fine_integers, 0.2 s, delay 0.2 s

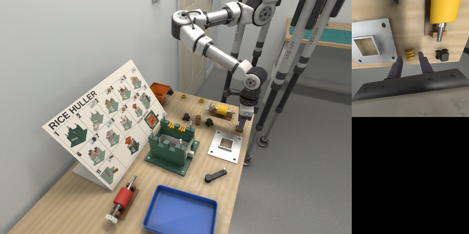R 542 230 44, 0 0 -100, -82 -58 0, 42. Base. Camera 1088 495 614, -43 -58 -69, -79 62 -2
54207,22952,4382,-27884,14410,64,4160,0,0,0

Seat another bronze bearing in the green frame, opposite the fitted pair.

54226,23038,1682,-27820,14531,64,4160,5,-10,0
